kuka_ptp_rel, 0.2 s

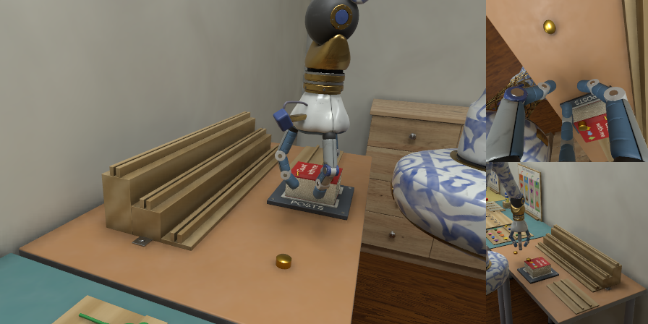R joints -26 19 3 131 -2 30 85, 359 163 95, 1 0 -100, 58 -81 0, 40, tips 0 -28 147, 24 13 147, -24 14 147. Torso joints 499. Base. Camera 277 701 301, 34 -89 -31, -93 -37 5

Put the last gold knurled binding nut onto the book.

PTP_REL {A1 -0.28, A2 2.54, A3 4.28, A4 -3.56, A5 -3.99, A6 1.40, A7 -12.07}
GRIP(39.4)
